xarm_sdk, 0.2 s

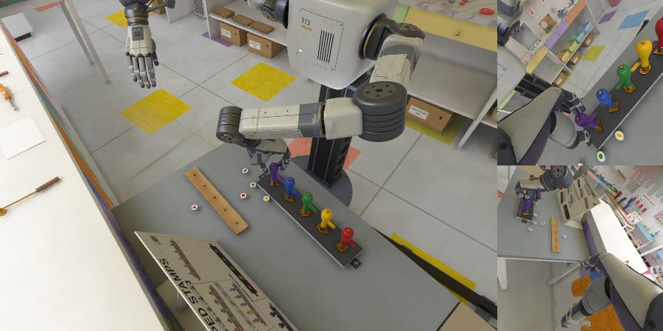R 540 -319 1112, 0 0 -100, 65 76 0, 96, tips 15 -12 123, 21 106 124, 4 106 125, -13 107 122, -28 104 102. L 474 136 960, 0 0 -100, 92 -39 0, 33, tips 15 -23 124, 24 -71 125, 6 -71 125, -10 -40 65, -22 -40 58. Base. Camera 885 500 1638, -42 -48 -77, -71 70 -5
right.set_servo_cartesian([539.9, -319.3, 1112.2, -180.0, 0.0, 139.8])
right.set_gripper_position(850)
right.move_thumb(15.0, -12.0, 123.1)
right.move_index(21.1, 105.7, 124.2)
right.move_middle(4.0, 106.3, 125.3)
right.move_ring(-12.5, 106.7, 121.6)
right.move_little(-28.1, 104.4, 102.2)
left.set_servo_cartesian([473.6, 135.6, 959.8, 180.0, 0.2, 67.0])
left.set_gripper_position(295)
left.move_thumb(14.8, -22.7, 124.2)
left.move_index(24.2, -71.0, 125.1)
left.move_middle(6.3, -70.9, 125.0)
left.move_ring(-9.6, -40.2, 64.8)
left.move_little(-21.7, -39.6, 57.8)
base.move(0.0, 0.0, 0.0)

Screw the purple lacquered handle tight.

right.set_servo_cartesian([540.0, -319.0, 1112.5, -180.0, 0.0, 139.8])
right.move_ring(-12.6, 106.7, 121.6)
left.set_servo_cartesian([474.1, 136.9, 960.9, 180.0, 0.2, 94.5])
left.set_gripper_position(297)
left.move_thumb(14.6, -22.4, 124.3)
left.move_index(24.2, -71.3, 125.2)
left.move_middle(6.4, -70.8, 125.1)
left.move_ring(-9.6, -39.9, 65.6)
left.move_little(-21.4, -39.7, 58.0)
base.move(0.0, 0.1, 0.0)
